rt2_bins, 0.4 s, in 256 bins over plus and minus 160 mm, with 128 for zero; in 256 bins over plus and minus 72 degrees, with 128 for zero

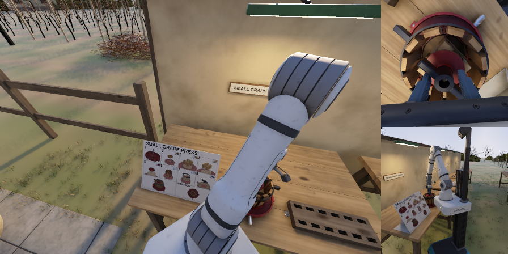R 140 -362 173, 0 0 -100, -9 100 0, 48. Base. Camera -4 108 844, 64 -38 -67, -50 -86 0

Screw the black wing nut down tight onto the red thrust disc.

0 128 129 161 128 128 128 145 128 128 128
